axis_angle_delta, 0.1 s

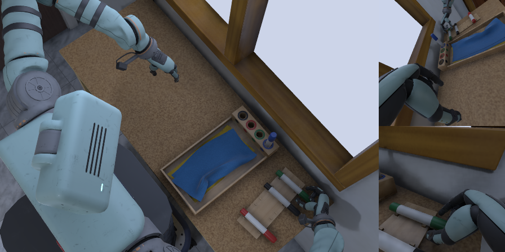R 520 -311 22, -8 64 -77, 99 13 0, 22, tips 13 16 105, 13 64 106, 5 36 62. L 397 204 173, 0 0 -100, -55 84 0, 37, tips 12 -6 105, 13 -73 106, 5 -36 62. Base. Camera 95 -282 1352, 21 26 -94, 78 -63 0

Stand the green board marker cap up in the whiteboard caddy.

right position: -0.1 0.0 -0.4; rotation: -0.79 -0.38 -0.48 0.2; thumb: 0.0 0.0 0.0; index: 0.0 -0.1 0.0; middle: 0.1 0.0 0.0
left position: 0.0 0.0 0.0; thumb: 0.0 0.0 0.0; index: 0.0 0.0 0.0; middle: 0.0 0.0 0.0
base: 0.0 0.0 0.0
